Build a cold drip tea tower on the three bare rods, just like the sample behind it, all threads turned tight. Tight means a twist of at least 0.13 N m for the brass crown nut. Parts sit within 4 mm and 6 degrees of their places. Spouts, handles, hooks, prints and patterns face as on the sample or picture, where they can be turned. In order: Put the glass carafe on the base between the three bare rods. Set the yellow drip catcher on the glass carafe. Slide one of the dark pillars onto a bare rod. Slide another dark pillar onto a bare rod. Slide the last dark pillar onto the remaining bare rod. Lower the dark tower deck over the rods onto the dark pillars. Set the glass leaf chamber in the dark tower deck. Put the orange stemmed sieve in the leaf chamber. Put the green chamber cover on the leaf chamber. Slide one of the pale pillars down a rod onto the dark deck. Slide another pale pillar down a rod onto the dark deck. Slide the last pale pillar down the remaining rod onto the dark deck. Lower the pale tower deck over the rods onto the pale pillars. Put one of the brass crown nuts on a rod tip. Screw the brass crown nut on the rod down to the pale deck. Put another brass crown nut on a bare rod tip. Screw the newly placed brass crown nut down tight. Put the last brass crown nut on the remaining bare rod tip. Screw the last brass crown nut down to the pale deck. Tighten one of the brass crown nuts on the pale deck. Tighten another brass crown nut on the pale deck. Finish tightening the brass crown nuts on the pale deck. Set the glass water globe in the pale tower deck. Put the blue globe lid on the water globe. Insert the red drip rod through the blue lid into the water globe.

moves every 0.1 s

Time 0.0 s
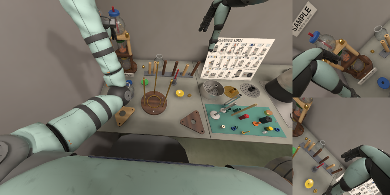C561 R541538323500600500506500600080t513490603i518589604m503590605e609510278 L458565359500600500494500400081t513510603i518411604m503411605e470581299 E504555

R499498499 L499499499
B499498504
B498491515
R500499498 B496483529
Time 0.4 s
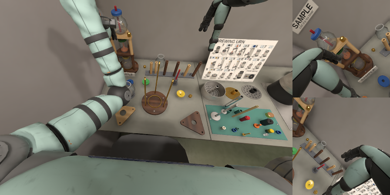C561 R541537323500600500506500600080t513490603i518589604m503590605e610510277 L459565359500600500494500400081t513510603i518411604m503411605e472581299 E504555

B495475543
B493468554
L504497498 B492463562
B492459568
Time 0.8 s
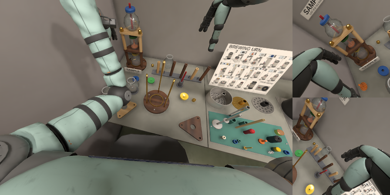C561 R541538323500600500506500600080t513490603i518589604m503590605e609510276 L458565359500600500494500400081t513510603i518411604m503411605e470581301 E504555

B492458570
B492459569
B493461566
B493465559
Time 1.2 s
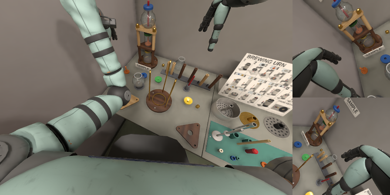C561 R541538323500600500506500600080t513490603i518589604m503590605e608510277 L458565359500600500494500400081t513510603i518411604m503411605e469581301 E504555

B494471549
B495478537
B497486523
B499494510
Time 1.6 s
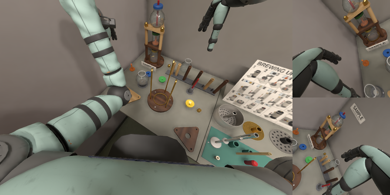C561 R540538323500600500506500600080t513490603i518589604m503590605e608510279 L458565359500600500494500400081t513510603i518411604m503411605e469581300 E504555

hold
hold
hold
hold
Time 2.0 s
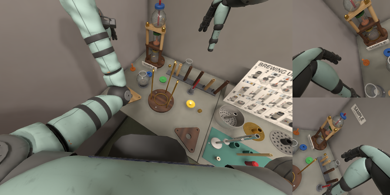C561 R541538323500600500506500600080t513490603i518589604m503590605e610510278 L458565359500600500494500400081t513510603i518411604m503411605e471581299 E504555

hold
hold
hold
hold
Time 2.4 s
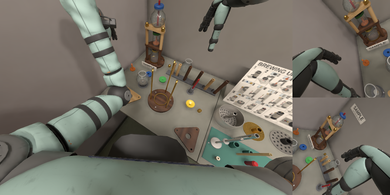C561 R541538323500600500506500600080t513490603i518589604m503590605e609510278 L458565359500600500494500400081t513510603i518411604m503411605e470581299 E504555

hold
R499499499 L499499499
R499504499e500502499 L500505499e496508502
R500513500e500507499 L499514499e499516503
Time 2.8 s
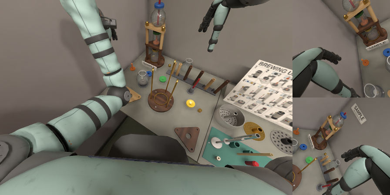C561 R540538323500600500506500600080t513490603i518589604m503590605e609508277 L458566359500600500494500400081t513510603i518411604m503411605e470580299 E504555

R500521501499500500500e501513500 L498521500499500500500e505521503
R499524501e501517502 L499527502e504524503
R499522499e501518503 L500531504498500500500e501528503
R499517497e501517502 L500530504498500500500e500527504
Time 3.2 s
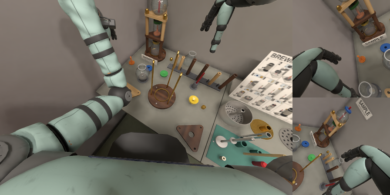C564 R540539318500600499506501600080t513490603i518589604m503590605e610505273 L458569355500600497494497400081t513510603i518411604m503411605e471581295 E504555

R499510497501500500500e500516502 L500523502498500500500e504521506
R498502496e500509501 L499510499e505511506
L499500498
R499497497
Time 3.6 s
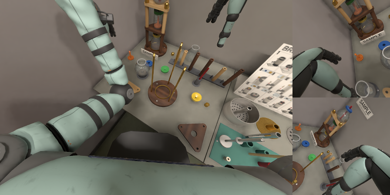C565 R540535315500600500506500600080t513490603i518589604m503590605e609503270 L458567353500600496494496400081t513510603i518411604m503411605e473581293 E504555

hold
hold
R502505507500502500500t500502501i500498501m500498500
R506511516500504501500t500507501i500493501m500492500
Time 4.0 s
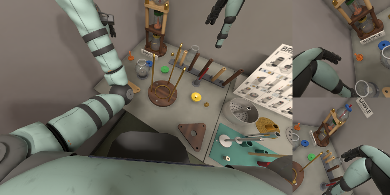C565 R541537317499600500508500600080t513491604i518588605m503589605e610504271 L458568353500600496494496400081t513510603i518411604m503411605e473581294 E504555

R511518525500507502500t500511501i500489501m500488500 L499499500
R515524532501509503500t500507500i500492500m500489500
R517528535501510504500t500505500m500495500
R518530537501510503500t500504500i500498500
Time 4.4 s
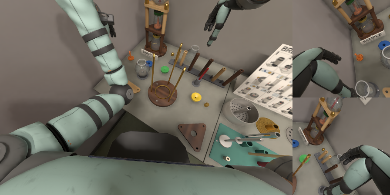C565 R548548332494600500521501598065t513500604i518578605m503578605e611510273 L458568353500600496494496400081t513510603i518411604m503411605e472581294 E504555

R519530538501510503500t500518500i500489500m500494499
R518530538501510503500t500507501i500495501m500498500
R518530538502510503500t500498500i500501500m500499500
R519530538502511503500i500505500m500502501
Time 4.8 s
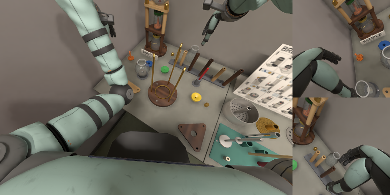C565 R556562349490599502536502593055t513506605i518574606m503575605e611519278 L458568353500600496494496400081t513510603i518411604m503411605e472581294 E504555

R519530538502511503500
R519530538503510503500m500501500
R519530538503511503500
R519529538503511503500
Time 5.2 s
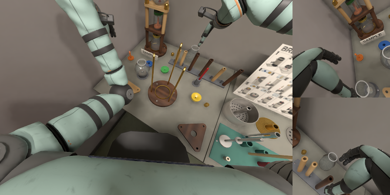C565 R565576367485599506551503586061t513502605i518576606m503576605e608528285 L458568353500600496494496400081t513510603i518411604m503411605e472581294 E504555

R518528538504511503500
R518529538504512502500
R518529538504512502500
R517529538504512502500
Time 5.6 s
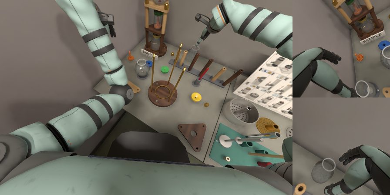C565 R572588382483598512563502577061t513502605i518576606m503576605e601538292 L458568353500600496494496400081t513510603i518411604m503411605e472581293 E504555

R515528535504511502500
R512526530504510501500
R507521519503507500500
R503515508502504500500
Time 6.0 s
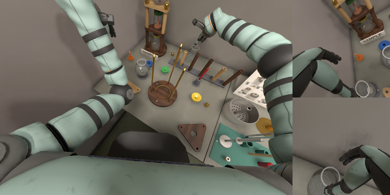C565 R578601396483597518574501567061t513502605i518576606m503576605e588547299 L458568353500600496494496400081t513510603i518411604m503411605e473581293 E504555

R501507502
hold
R499498499501500500500
hold
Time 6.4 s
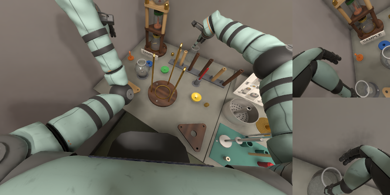C565 R579602397483597519575500567061t513502605i518576606m503576605e587549300 L458568353500600496494496400081t513510603i518411604m503411605e473581293 E504555

R499499498
R498504498
R498509499
R498511499501500500500
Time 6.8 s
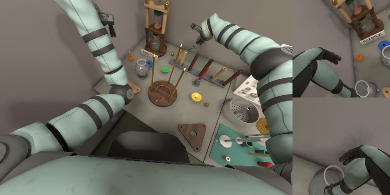C565 R578606397483597519575500567061t513502605i518576606m503576605e586550300 L458568353500600496494496400081t513510603i518411604m503411605e473581293 E504555

R499512498
R499510498
R499506498
R499502498
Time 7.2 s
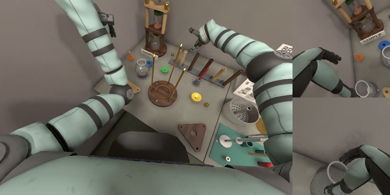C565 R578610397482596520575500567061t513502605i518576606m503576605e585553300 L458568353500600496494496400081t513510603i518411604m503411605e473581293 E504555

hold
hold
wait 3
R499496497
R499495497
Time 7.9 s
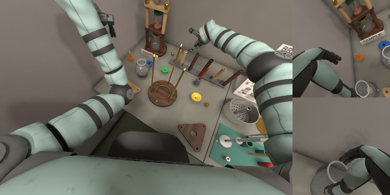C565 R578610397483596520575500567061t513502605i518576606m503576605e585553300 L458568353500600496494496400081t513510603i518411604m503411605e473581293 E504555

hold
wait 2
Rt500504500i500496500m500495500
hold
R500498498t500504500m500495500
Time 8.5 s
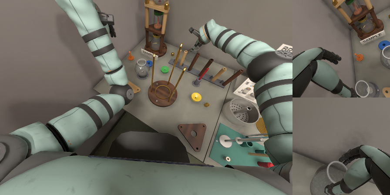C565 R578610396483596520575500567056t513504605i518574606m503573605e586553300 L458568353500600496494496400081t513510603i518411604m503411605e473581293 E504555

Rt500504500i500496500m500495500
Rt500504500i500496500m500495500
Rt500504500i500496500m500495500
Rt500504500i500496500m500495500
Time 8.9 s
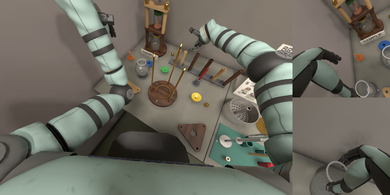C565 R578610396483596520575500567048t513508605i518569606m504568605e586553300 L458568353500600496494496400081t513510603i518411604m503411605e473581293 E504555

Rt500499500i500496500m500500499
Ri500495500m500501500
Rt500503500i500499500m500498500
Rt500511499i500496499m500496499
Rt501518498i500492499m500494499
R499494498t501518498i500491499m500494499
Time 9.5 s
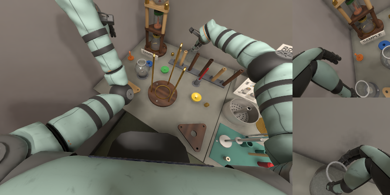C565 R578610396483596520575500567044t513509605i518567605m503567605e586553300 L458568353500600496494496400081t513510603i518411604m503411605e473581293 E504555

R499486498t501518498i500489499m500493499
R499477497500499500500i499489498m500492498
R497469495500498500500
R494461491500496500500
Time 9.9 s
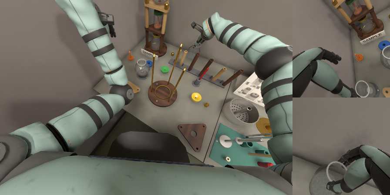C565 R578601396482596520574500568043t513510605i518566605m503566605e589548299 L458568353500600496494496400081t513510603i518411604m503411605e473581293 E504555

R491455485500492500500e518481492
R487452479500489500500
R484454474500487500500
R481457471499485500500
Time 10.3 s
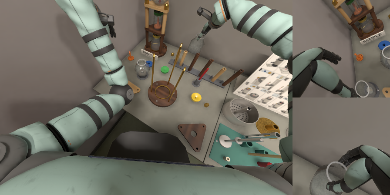C565 R573583388480596517562499578043t513510605i517566605m503566605e599538293 L458568353500600496494496400081t513510603i518411604m503411605e472581293 E504555

R480460468499483500500
R479463466499482500500
R479465463499482500500
R479469460499482501500
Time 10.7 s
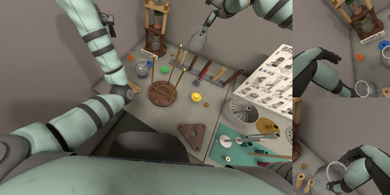C565 R564567373477597511540499592043t513510605i517566605m503566605e608529285 L458568353500600496494496400081t513510603i518411604m503411605e472581293 E504555

R479472458500482501500
R479476456500483500500
R480480454499483500500
R480484453499483501500
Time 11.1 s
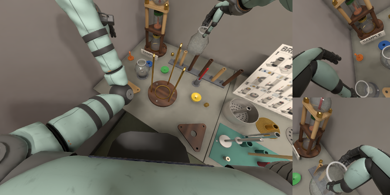C565 R556558356475597506518499598043t513510605i517566605m503566605e615524275 L458568353500600496494496400081t513510603i518411604m503411605e472581294 E504555

R480489452499484501500
R479492452499484500500
R477494454499482500500
R475495461499481500500
